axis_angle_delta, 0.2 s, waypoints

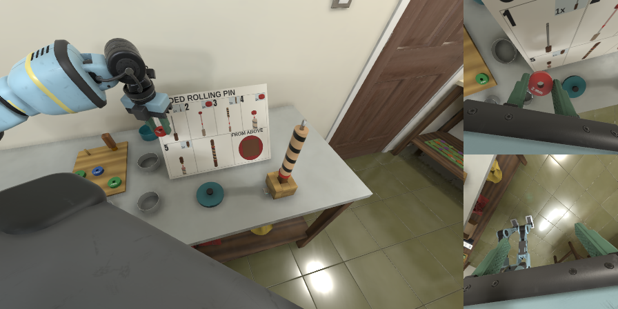R 354 -355 405, 0 0 -100, 0 -100 0, 110. L 466 412 221, 13 3 -99, 21 -98 0, 38. Base. Head 25 48. Camera 176 33 571, 61 28 -74, 42 -91 0

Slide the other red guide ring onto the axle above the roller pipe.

right position: 0.0 0.0 0.1; rotation: 0.24 0.86 -0.45 0.1
left position: 4.3 -10.1 6.0; rotation: -0.02 0.01 -1.00 16.9; gripper: 2.9
base: 0.0 0.0 0.0
head: -0.1 0.0
